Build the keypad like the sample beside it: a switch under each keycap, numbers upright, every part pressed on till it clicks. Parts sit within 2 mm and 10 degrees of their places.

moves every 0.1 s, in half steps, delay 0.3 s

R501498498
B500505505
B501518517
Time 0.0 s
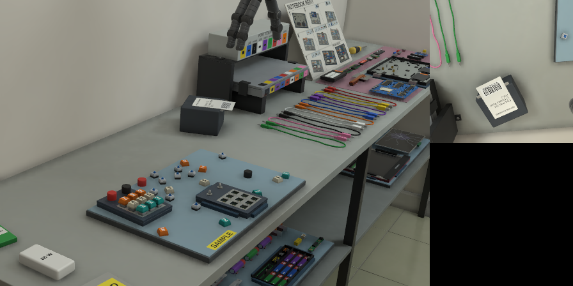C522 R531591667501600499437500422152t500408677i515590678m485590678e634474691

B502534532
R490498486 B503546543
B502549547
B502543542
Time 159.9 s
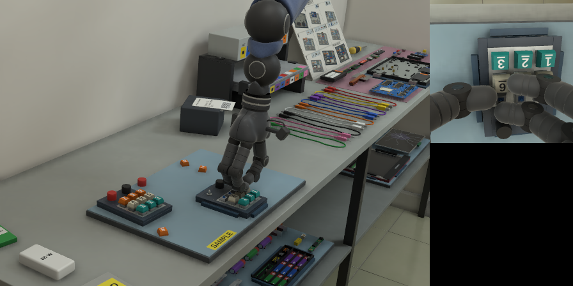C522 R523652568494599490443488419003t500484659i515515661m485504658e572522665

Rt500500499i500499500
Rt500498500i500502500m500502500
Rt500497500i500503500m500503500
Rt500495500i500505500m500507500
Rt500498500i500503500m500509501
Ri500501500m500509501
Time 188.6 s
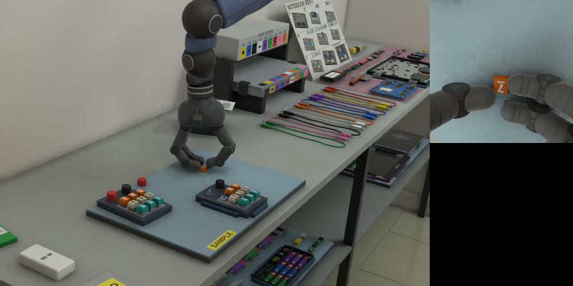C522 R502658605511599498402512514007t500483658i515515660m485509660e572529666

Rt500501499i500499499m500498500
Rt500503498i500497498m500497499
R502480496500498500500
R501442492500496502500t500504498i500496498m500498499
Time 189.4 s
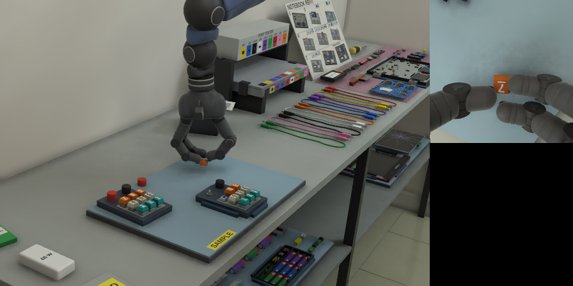C522 R502650603510599499401510509004t500484658i515515660m485506659e573523666

R526494379500414498500e446472421
R529498376500412500500e447474417
R528504386500418500500e452482421
R526508401500430500500e459490430
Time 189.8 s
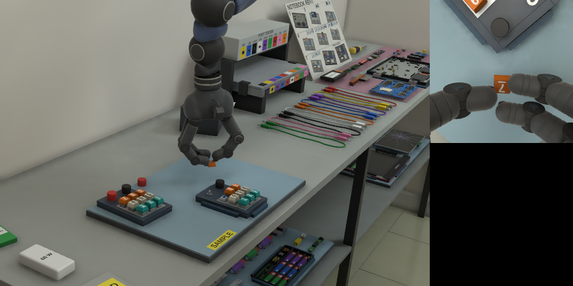C522 R507647583510599504409511459004t500484658i515516661m485505658e563516653

R517510428500448500500
R512512457500470500500
R504510481500486500500
R503506494
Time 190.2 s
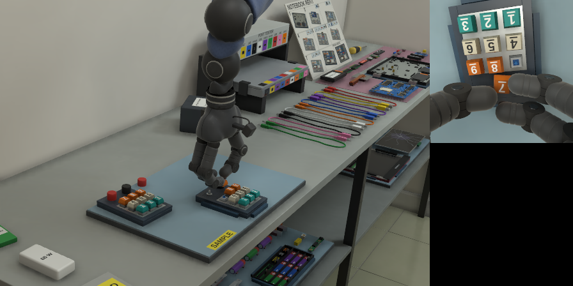C522 R512649563506599509441511420003t500484658i515516661m485505658e555512638

R502500496
hold
hold
R500500498
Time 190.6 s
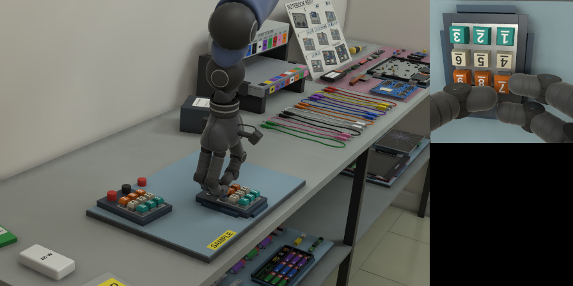C522 R513651560506599509446511416003t500484658i515516661m485505658e553513636

R500502498
R500504498500502500500
R502504496
R502504496
R502504496
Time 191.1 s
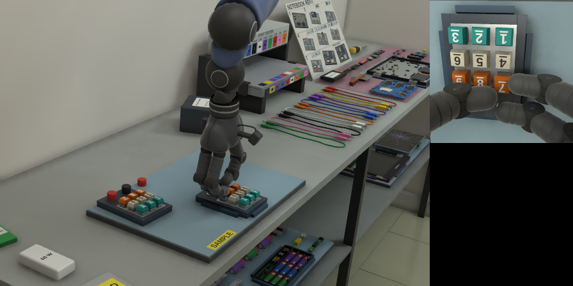C522 R512651560506599509446511417003t500484658i515516661m485505658e553514636

R500502498
hold
hold
hold
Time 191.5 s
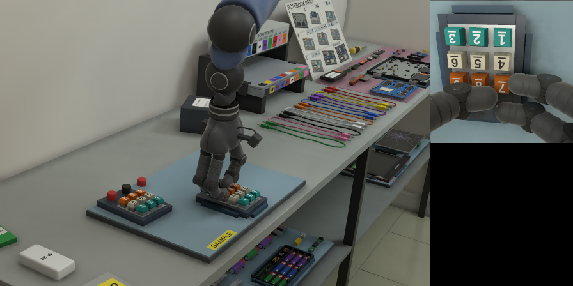C522 R512652560506599509445511417003t500484658i515515660m485505658e553515636

Rt500502499i500498499
Rt500501500i500499500
R502500498t500498500i500502500m500502500
Rt500497500i500503500m500503500
Rt500496500i500504500m500504500
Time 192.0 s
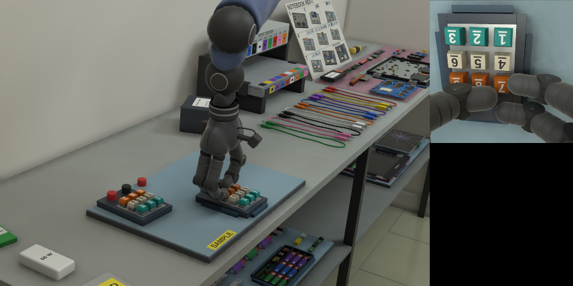C522 R512652560506599509445511417003t500484658i515515660m485505658e553515636

Rt500498500i500501500m500509501
Rm500509501
Rm500507501
hold
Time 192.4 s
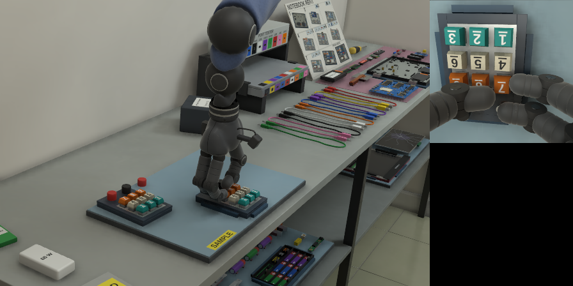C522 R512652560506599509445511417009t500481658i515518660m485508658e553515636

hold
hold
hold
R500492496
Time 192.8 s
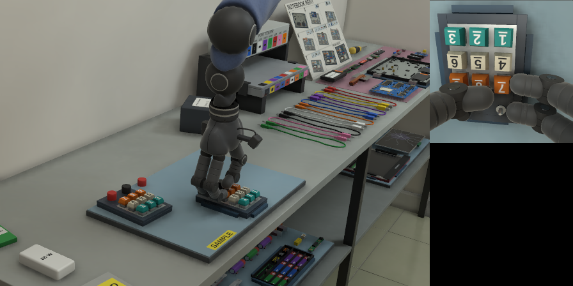C522 R512652560506599509445511417013t500481658i515517660m485517660e553515636

R499486494
R499484486494500503500
R497492472485500510500
R497504472483500512500
R501514486489500507500
R502522498e503518512
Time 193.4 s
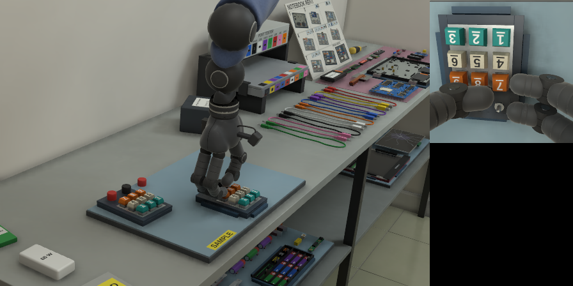C522 R512650558504600507445508417013t500481658i515517660m485517660e555515639

R502528502
R502528502t500499503
R502524500
Rt500497508
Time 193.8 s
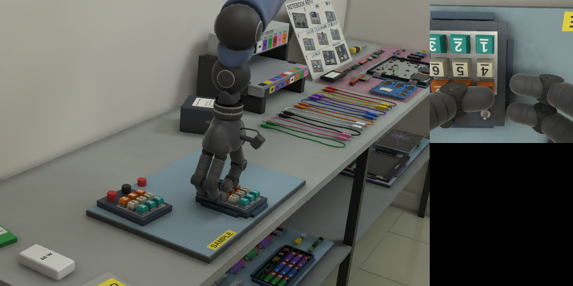C522 R512653556500600500445500416012t500483655i515517660m485517660e556518642

hold
Rt500495510
R496504496t500489511i500503500m500504501
R494478499t500488512
R479466508t500487510
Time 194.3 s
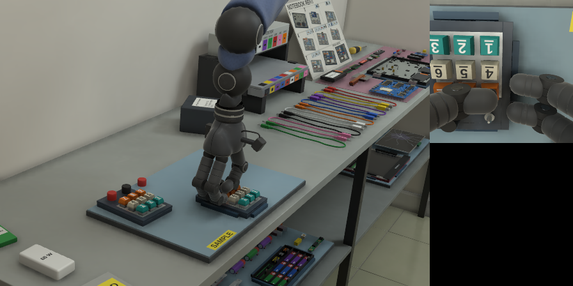C522 R512654557500600500445501416009t500485653i515517660m485517660e556518642

R456470523498502500500t500490506m500501500
R433478533500506500500t500501498e502488500
R418486539500506500500t500505495e497494494
R406490542500506502500t500506494e493498487
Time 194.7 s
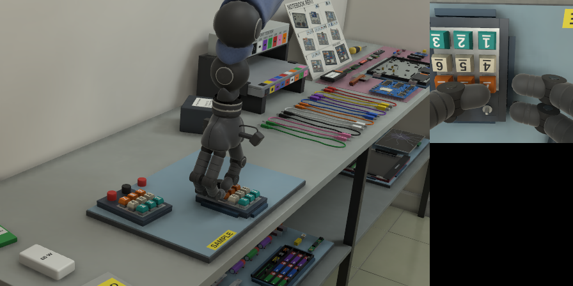C522 R509649558500600500445500416024t500473664i515520660m485520660e557515643

R402496546500506502500
R402500546502506502500
R404504548502506502500
R412506543502506502500e479518468
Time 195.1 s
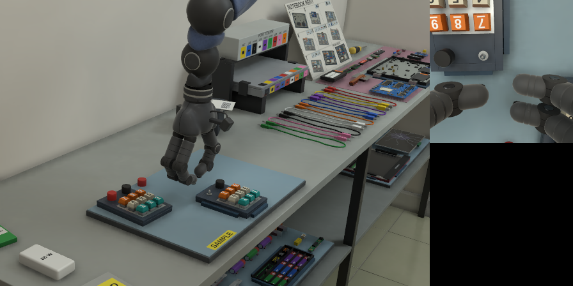C522 R491647566501600499441500419020t500477660i515520660m485520660e556515641

R424506538500506502500e481516470
R446504524500504502500
R475506511
R494514501
